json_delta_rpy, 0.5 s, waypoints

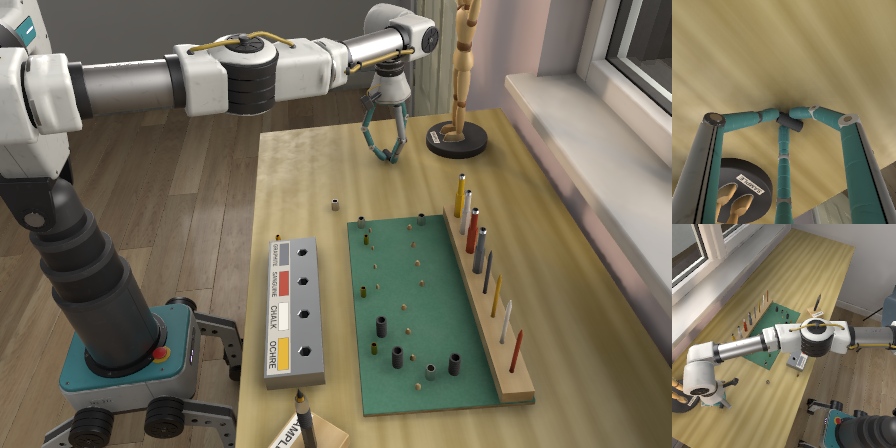R 691 136 753, 0 0 -100, -26 97 0, 17, tips 0 -15 200, 13 7 200, -13 8 200. Base. Camera 499 -843 1411, 4 76 -65, 99 -12 -8

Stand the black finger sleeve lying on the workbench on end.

{"arm": {"position": {"x": 0.1, "y": 0.1, "z": 0.0}, "grip": 0.00, "thumb": {"thumb_x": 0.0, "thumb_y": 6.1, "thumb_z": -0.8}, "index": {"index_x": -5.0, "index_y": -3.1, "index_z": -1.6}, "middle": {"middle_x": 5.0, "middle_y": -3.1, "middle_z": -1.6}}}
